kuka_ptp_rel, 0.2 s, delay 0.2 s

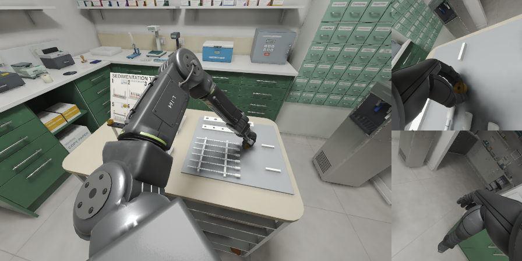R joints 5 124 5 133 83 -64 82, 416 -340 1116, 0 0 -100, 88 -48 0, 81, tips 13 -10 103, 18 89 104, 3 90 105, -11 90 102, -24 88 86. L joints -63 140 22 94 55 -16 80, 588 303 886, 0 0 -100, -100 9 0, 19, tips 13 -23 104, 20 -55 105, 5 -55 105, -8 -33 52, -17 -33 47. Torso joints 722. Base. Head 54 41. Camera 104 68 1401, 45 61 -66, 80 -59 0

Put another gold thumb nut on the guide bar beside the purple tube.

R: PTP_REL {A1 -0.03, A2 0.04, A3 0.06, A4 0.02, A5 0.03, A6 -0.01, A7 0.04}
L: PTP_REL {A1 4.36, A2 -5.70, A3 1.67, A4 5.53, A5 -1.03, A6 -6.85, A7 0.14}
L: GRIP(4.8)
L: SET_thumb({thumb_x 0.3, thumb_y -1.0, thumb_z 0.1})
L: SET_ring({ring_x 0.1, ring_y 0.1, ring_z -1.2})
L: SET_little({little_x -0.1, little_y 0.0, little_z -0.9})
